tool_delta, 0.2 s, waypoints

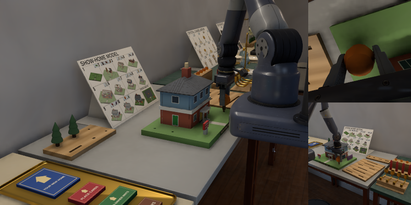R 293 439 1383, -1 100 0, -48 0 -88, 48. Base. Camera 509, 0 30 95, 100 1 0

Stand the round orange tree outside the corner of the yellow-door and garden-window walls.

R500500505500500500490 B500500500
